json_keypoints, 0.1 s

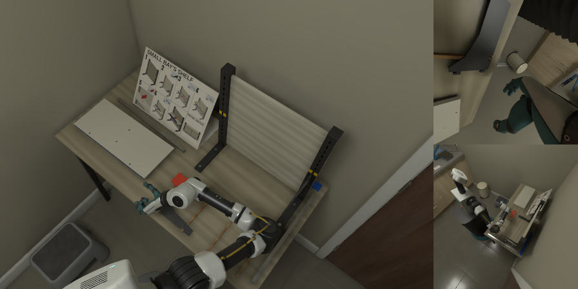R 449 -233 115, 94 20 -26, -33 68 -66, 66, tips 15 6 124, 24 87 125, 7 87 126, -10 40 66, -21 39 59. Base. Camera -154 -125 1410, 41 -32 -86, -59 -81 2
{"arm": {"points": [335.6, -257.0, 147.2, 463.0, -261.8, 143.8, 434.5, -203.3, 87.1], "thumb": [14.9, 6.0, 124.5], "index": [23.8, 87.1, 125.4], "middle": [6.6, 87.5, 125.6], "ring": [-10.2, 40.0, 66.2], "little": [-21.5, 38.8, 59.4]}, "base": [0.0, 0.0, 0.000]}

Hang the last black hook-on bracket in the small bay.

{"arm": {"points": [328.7, -242.4, 150.4, 451.9, -266.6, 128.4, 427.4, -197.0, 83.7], "thumb": [14.8, 6.2, 124.5], "index": [23.8, 87.4, 125.4], "middle": [6.5, 87.4, 125.7], "ring": [-10.3, 39.9, 66.2], "little": [-21.0, 38.9, 59.3]}, "base": [0.1, 0.0, 0.000]}
